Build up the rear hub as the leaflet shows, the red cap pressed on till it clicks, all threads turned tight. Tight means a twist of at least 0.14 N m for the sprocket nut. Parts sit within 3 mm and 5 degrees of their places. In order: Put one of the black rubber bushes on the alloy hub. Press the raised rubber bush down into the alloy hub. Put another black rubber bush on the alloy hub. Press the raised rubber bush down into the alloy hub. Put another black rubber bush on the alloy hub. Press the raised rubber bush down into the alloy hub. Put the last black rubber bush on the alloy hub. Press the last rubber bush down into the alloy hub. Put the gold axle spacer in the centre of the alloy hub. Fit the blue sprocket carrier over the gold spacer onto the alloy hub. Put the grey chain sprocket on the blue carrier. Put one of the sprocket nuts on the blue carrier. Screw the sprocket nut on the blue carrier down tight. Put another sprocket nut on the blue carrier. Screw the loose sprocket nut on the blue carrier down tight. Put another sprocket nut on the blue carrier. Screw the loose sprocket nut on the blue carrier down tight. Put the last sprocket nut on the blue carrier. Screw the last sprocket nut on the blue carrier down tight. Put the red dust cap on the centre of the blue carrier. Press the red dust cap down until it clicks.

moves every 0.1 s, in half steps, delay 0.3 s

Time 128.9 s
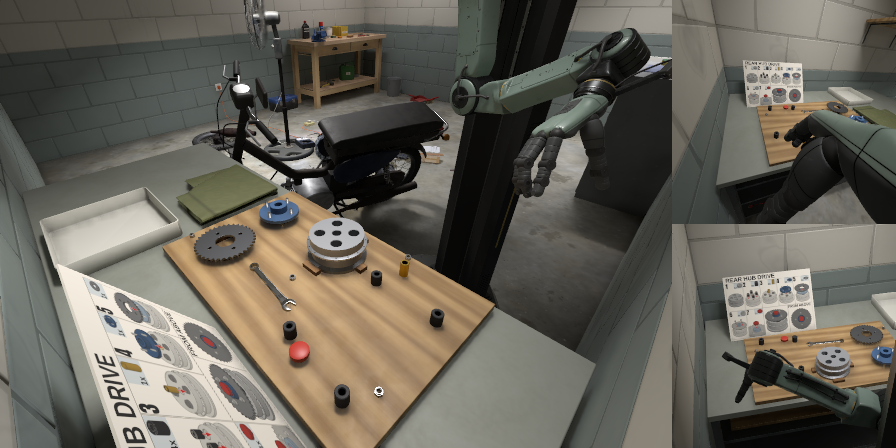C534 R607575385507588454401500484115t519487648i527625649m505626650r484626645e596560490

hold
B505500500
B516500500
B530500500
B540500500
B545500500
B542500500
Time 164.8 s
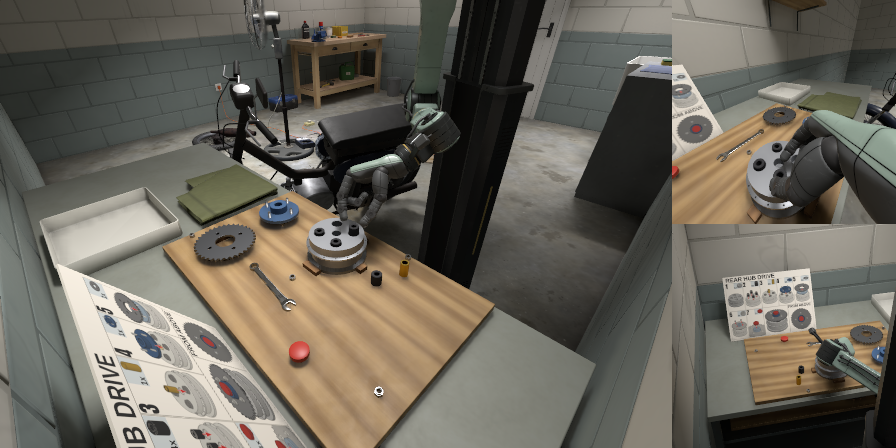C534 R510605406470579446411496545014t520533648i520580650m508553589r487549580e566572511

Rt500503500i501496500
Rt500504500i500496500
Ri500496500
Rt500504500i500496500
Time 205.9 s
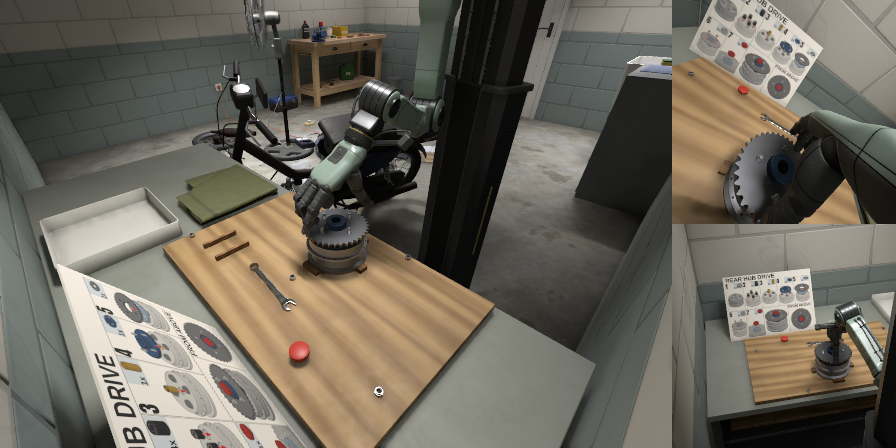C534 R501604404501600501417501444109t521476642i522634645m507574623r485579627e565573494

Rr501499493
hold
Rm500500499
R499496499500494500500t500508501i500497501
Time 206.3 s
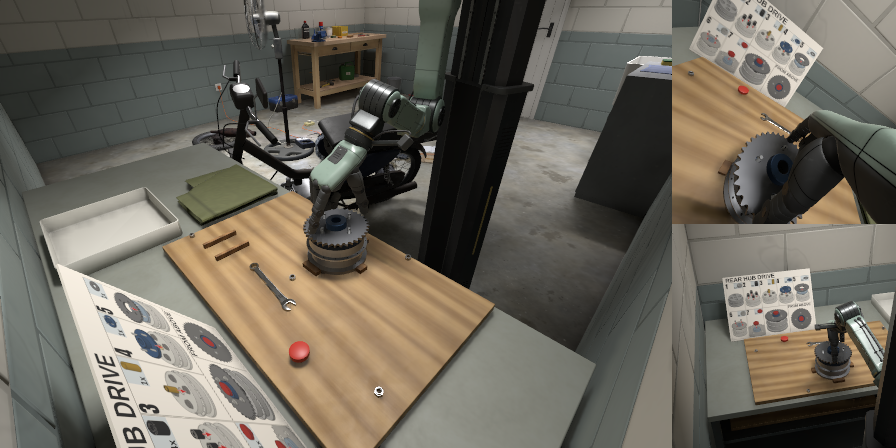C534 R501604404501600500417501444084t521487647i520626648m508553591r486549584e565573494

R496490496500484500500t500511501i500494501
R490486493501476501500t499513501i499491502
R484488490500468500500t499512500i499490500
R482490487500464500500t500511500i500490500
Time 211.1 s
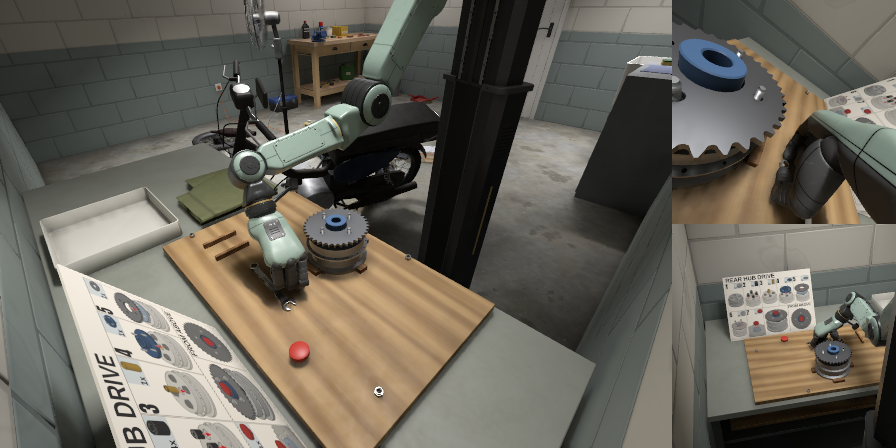C534 R474632382500600500554500416002t522540628i524571629m508552590r487548580e518555457

Rt500502499i500498500m500500498r500500498
Rt501506497i501494498m500499496r500500496
R499506504t501509496i501492497
R499500504m500500496r500500496
R499492504i502492497m500500496r500500497
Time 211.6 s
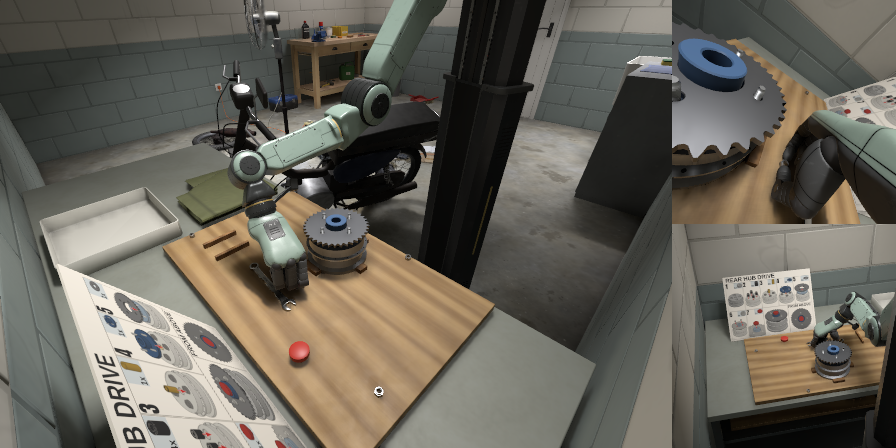C534 R474632382500600500554500416001t522542628i524571629m508552589r487548579e518555457

R500484503t501509497i502491497m500500496r500500497
R500482500m500500496r500500497
Ri501491496m500500496r500501497
R500498500t501510495i501490495m500500496r500501497
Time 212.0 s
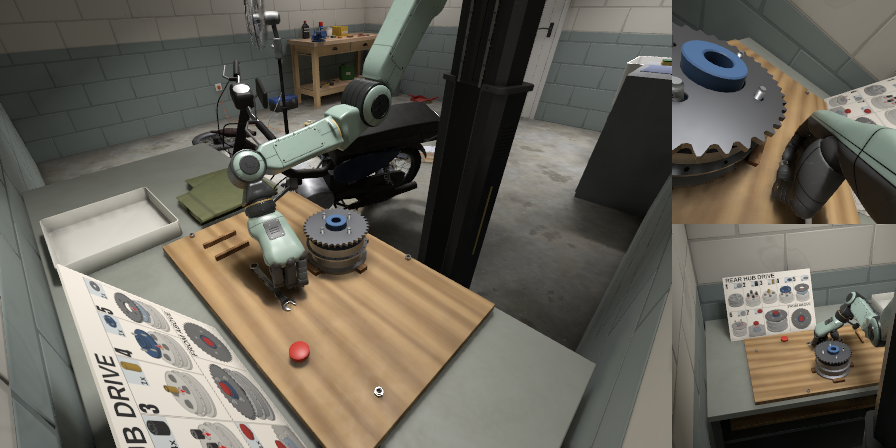C534 R474631383500600500554500416000t523542628i525569630m508552584r487548574e519556458

hold
Rt501510495m500501497r500501497
R500498500
R500488500e501488501
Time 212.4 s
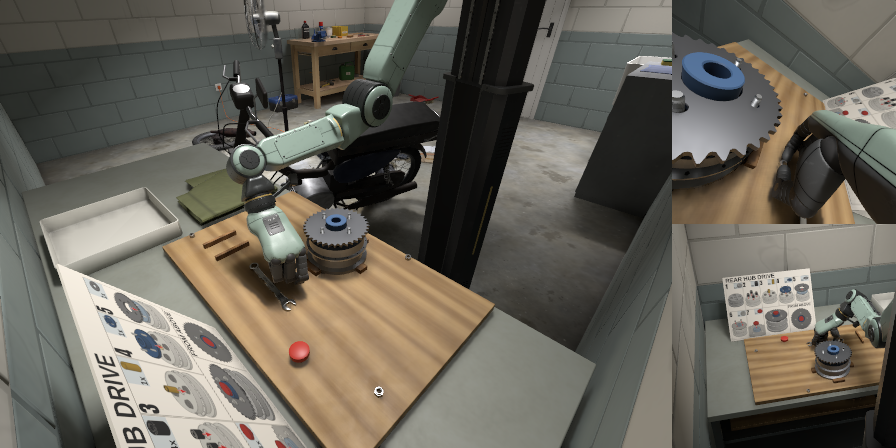C534 R474630383500600500554500416000t522543628i525569630m508552579r487549571e519556458

R500472500m500501499r500502499e501472501
R500458500e501462501
R501448501e503462503
R501454501e501462501
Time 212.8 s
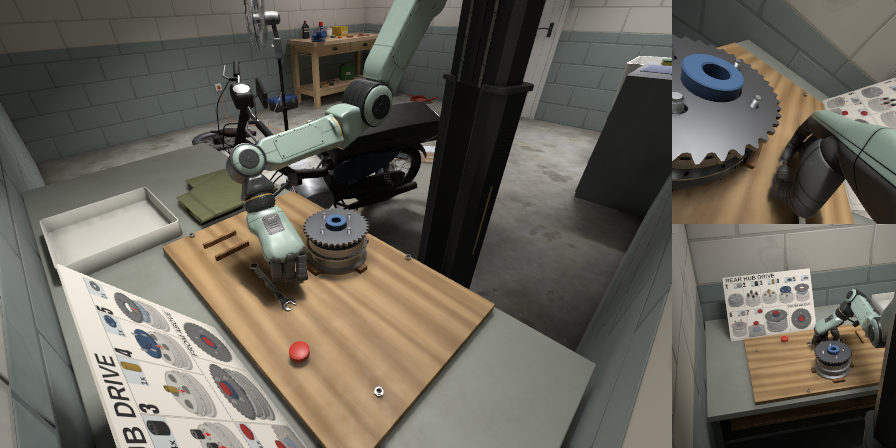C534 R474628382500600500554500416000t522543628i525569630m508553576r487550568e519553458

R500460500e500460500
R500462500e500460500
R499462499e500460500
R500468500e499460499
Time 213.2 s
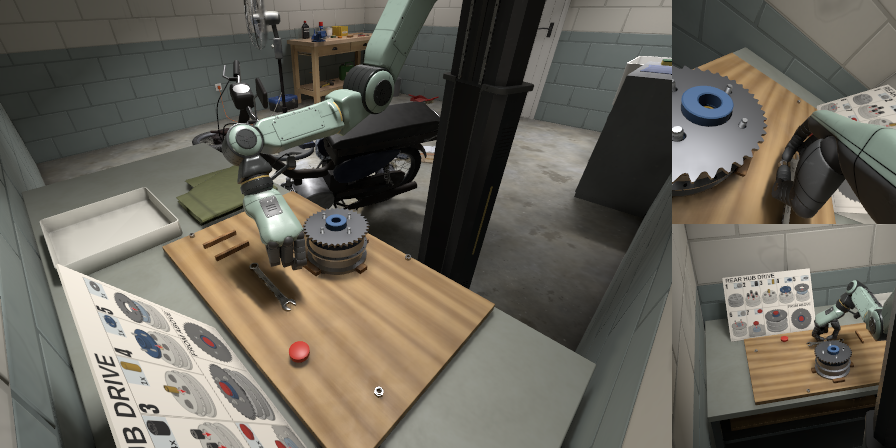C534 R474617383500600500554500416000t522543628i525569630m508554576r487552567e520544458

R500480500e499464499
Re500480500
hold
hold
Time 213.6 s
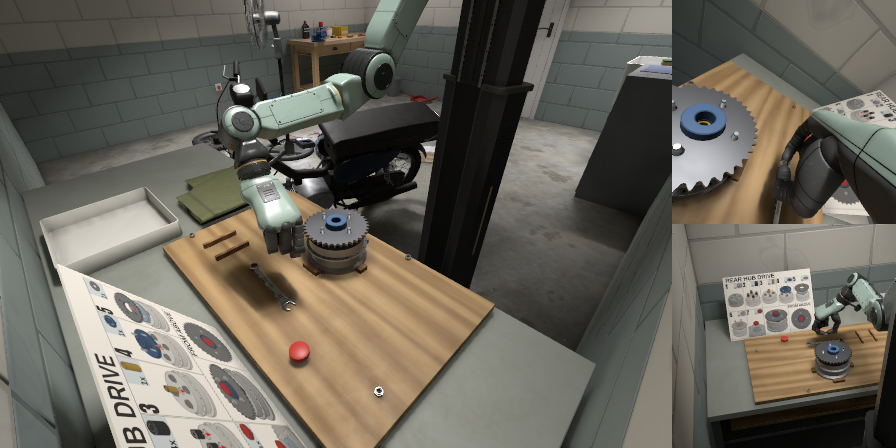C534 R474610383500600500554500416000t522543628i525569630m508554576r487552567e519536458

hold
hold
R503488503500496500500
R506478506499492499500
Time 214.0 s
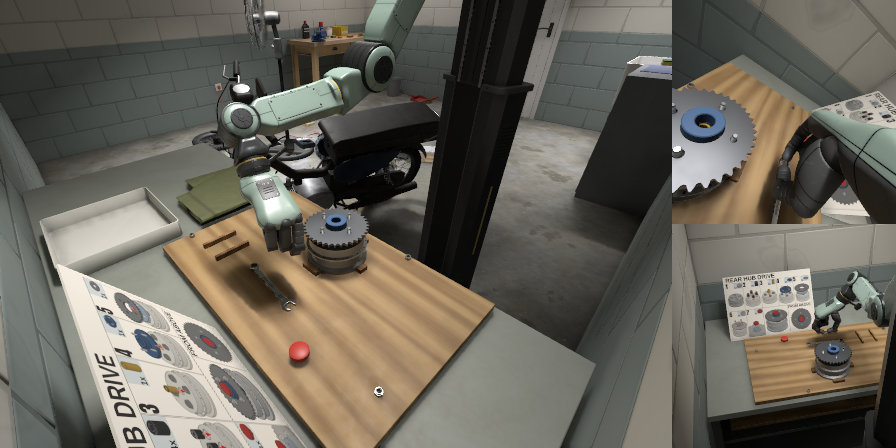C534 R474609382500600500554500416000t522543628i525569630m508554576r487552567e519535458

R514478511499482499500
R524482518499472499500
R532488524497466497500
R535492527499464496500
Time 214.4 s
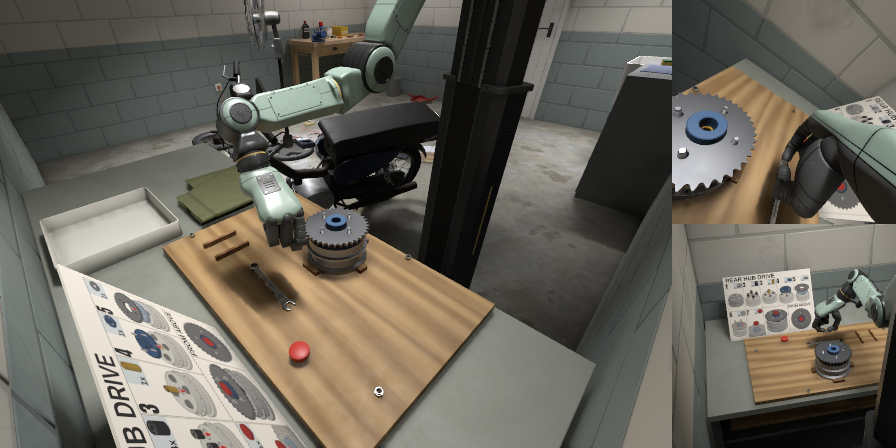C534 R476606384500600500560499420000t522543628i525569630m508554576r487552567e519536458

R537494528499462496500
R537496528499462496500
R535500527500462494500
R534504526500464494500
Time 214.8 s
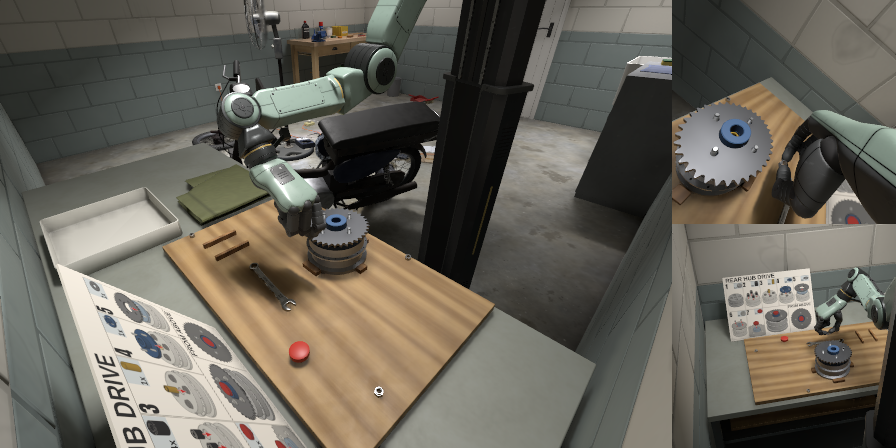C534 R483604390502600498579497439000t522543628i525569630m508554576r487552567e521537459

R528508520500470497500
R520512514500476497500
R511508509
R503502503501496499500
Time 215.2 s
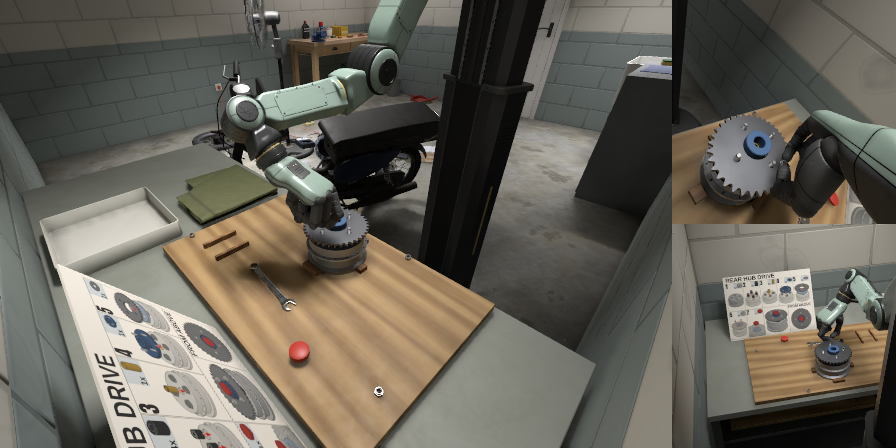C534 R491605395505600498592494462000t522543628i525569630m508554576r487552567e522537458

hold
hold
R499506499
R499512499
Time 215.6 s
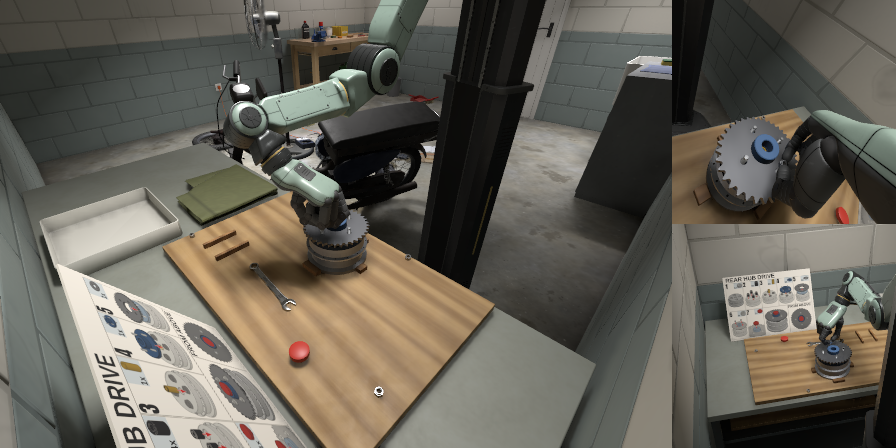C534 R492606396507600499594493468000t522543628i525569630m508554576r487552567e522536457

R497514500
R497514500500502500500
R500510500500514500500
R500504500500526500500
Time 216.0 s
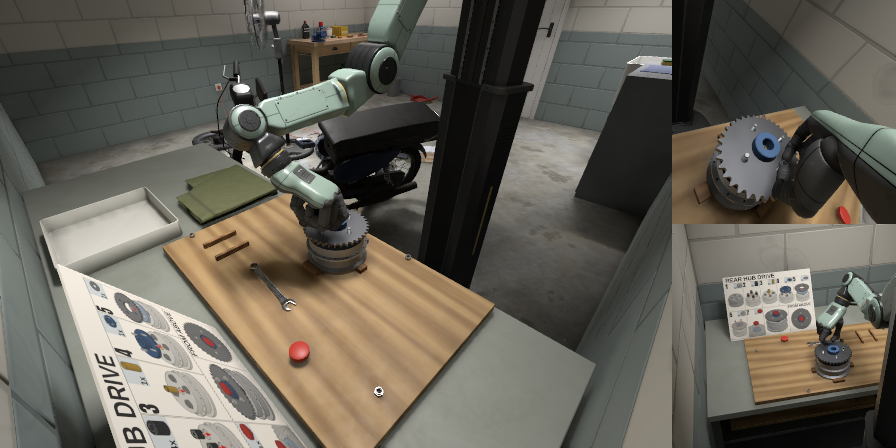C534 R492608396507600499594493468000t522543628i525569630m508554576r487552567e521536456

R499504501500532500500
R499504501500532500500t502509496i502490494
R499504501500532500500
R499504501500532500500
